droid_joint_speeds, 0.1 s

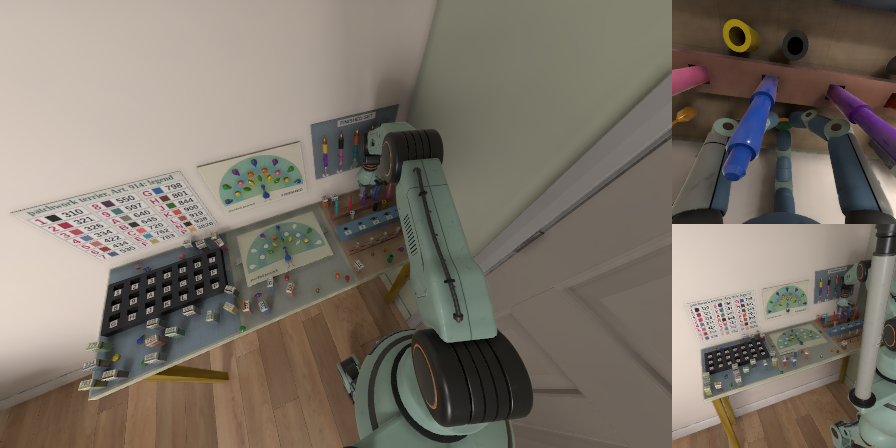R joints 19 61 58 3 54 -88, 604 -221 820, 0 0 -100, 39 92 0, 15, tips 0 -16 146, 13 7 146, -13 7 146. Torso joints 290. Base. Camera 38 180 1532, 54 -25 -81, -42 -91 0

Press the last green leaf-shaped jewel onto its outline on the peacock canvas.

[0.00, -0.03, 0.01, 0.00, 0.02, 0.04, 0.92, 0.000, 0.000, 0.000, -0.010, -0.005, 0.003, 0.000, 0.000, 0.000, 0.000, 0.000, 0.000, 0.00]
